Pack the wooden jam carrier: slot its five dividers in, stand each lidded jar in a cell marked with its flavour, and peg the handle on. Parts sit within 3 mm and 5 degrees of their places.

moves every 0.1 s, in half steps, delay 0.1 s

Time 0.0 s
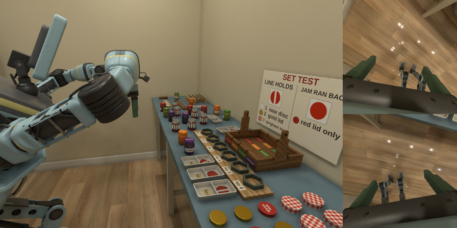C518 R454554435500600501559501419110e458520361 L395572536501600501559500419110e319531545

hold
R500494500e505508504 L500494500e503508503
R498482499e513518511 L500482500e506516507
R498468499e513516516 L500468500e509514505
R500456500501500498500e510506519 L500456500e512508502
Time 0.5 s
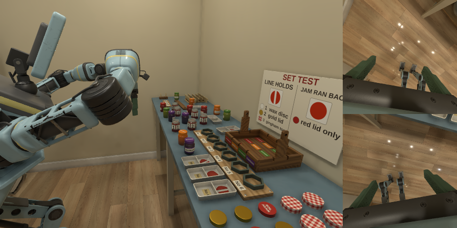C518 R454551435500600501559501419110e459522362 L395569536501600501559500419110e319532546

R500446500e507496522 L500446500e515500499
R499448502e502486518 L500446500503500499500e511488498
R499464502e500482511 L500464500e507486498
R500466500e498476506 L500466500500500500500e507484498
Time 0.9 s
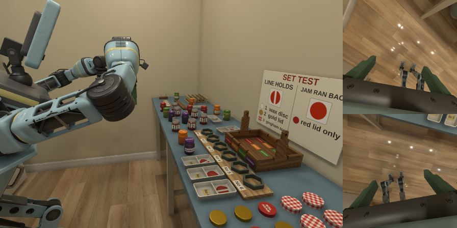C518 R454540435501600501559501419110e460521366 L395558536501600501559500419110e322532546

R500464500e497470501 L500464500e508482497
R500460500e496464500 L500460500e510482495
R500458500e494458498 L500460500e510482495
R500458500e494458498 L500458500e510480495
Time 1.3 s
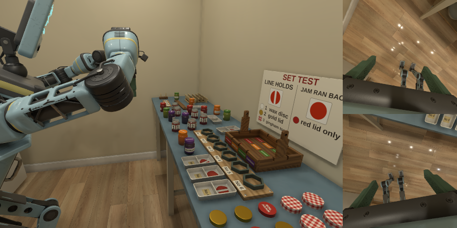C518 R454533435501600501559501419110e460515367 L395551536501600501559500419110e324528545

R502464501e494462498 L500464500e507472494
R502476501499500502500e497468497 L502476501499500502500e500472496
Le499484497
hold
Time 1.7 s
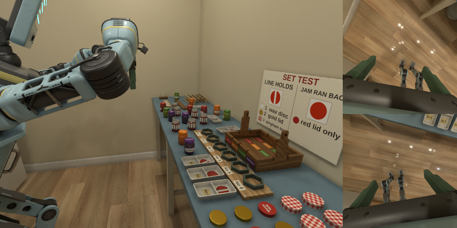C518 R454525435500600501559501419110e459506367 L395543536501600501559500419110e325523544

L499504502
hold
hold
hold
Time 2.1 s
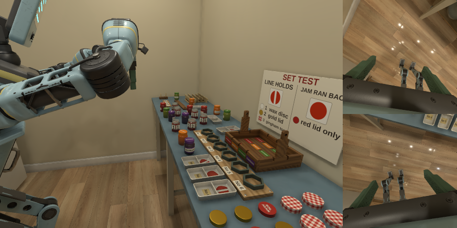C518 R454526435500600501559501419110e459506366 L395544536500600501559500419110e325523544

B503503496
B510507487
B519513477
R504502506 B527518468
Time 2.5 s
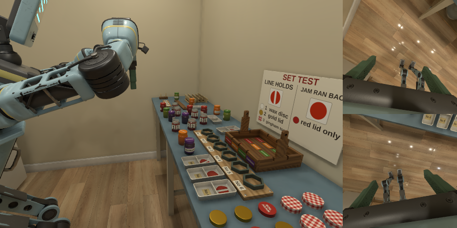C518 R455525434500600501557501418110e459506366 L397543536501600501557500418110e328523546

B534523460
B539527453
B544530447
B548531443
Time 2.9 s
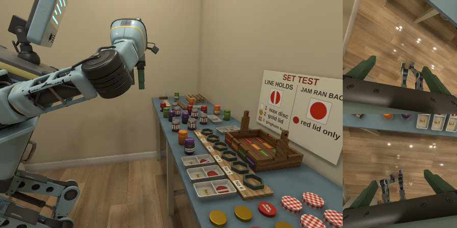C518 R465525435500600501546501411110e460506367 L422544544501600501546500411110e350522561

B550532440
L503500499 B551533439
B551533440
B549532442
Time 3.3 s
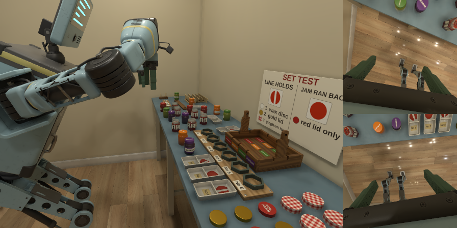C518 R479525434500600501529501404110e461506368 L457544548501600500529500404110e388522578

B545530446
B541527450
B535523457
B528519466
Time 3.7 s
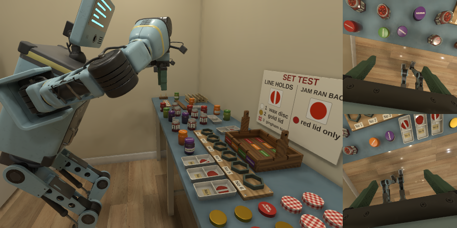C518 R490526431500600501515501401110e463506368 L484544548501600500515500401110e426522587

B521514475
B513509484
hold
B501503497
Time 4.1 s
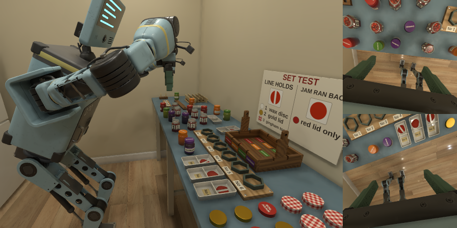C518 R497526429500600501507501400110e463506368 L500544545500600500507500400110e445522589

B501505494
B504510489
B506515484
B508519480
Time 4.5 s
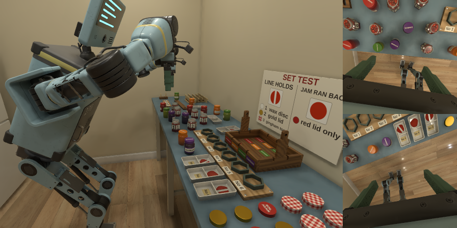C518 R496525428500600501504501400110e462506368 L502543545501600500504500400110e447522590

B509522476
B510525472
B511528469
B513531466
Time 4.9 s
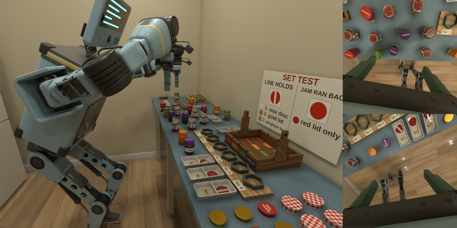C518 R496525429500600501497501400110e458506372 L511544545501600500497500400110e459522594

B514533463
B515535461
B515536460
B515537458
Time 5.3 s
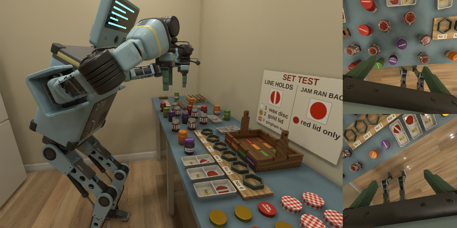C518 R496525430501600501486501401110e452506377 L524544544501600500486500401110e477522598

B515538458
B516538458
B516537458
B516536459
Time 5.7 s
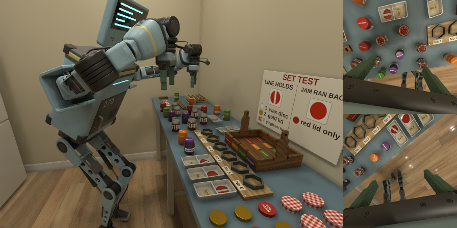C518 R496525431501600501473501404110e446506384 L538544540501600500473500404110e499522600

B515535461
B513534463
B512532465
B512529468
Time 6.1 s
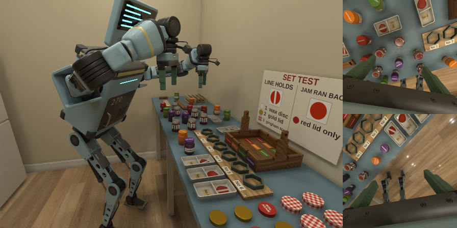C518 R497525432501600501462501407110e441506391 L551544535501600500462500408110e520522599

B511525471
B509522475
B507519479
B506515483
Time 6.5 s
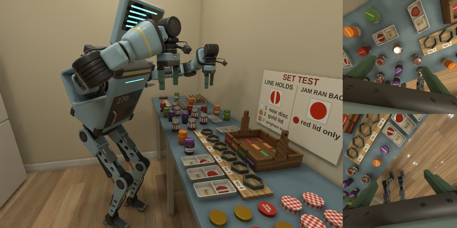C518 R497526433501600501454501411110e438506397 L560544531501600500454500411110e535522597

B505511487
B503507492
hold
hold
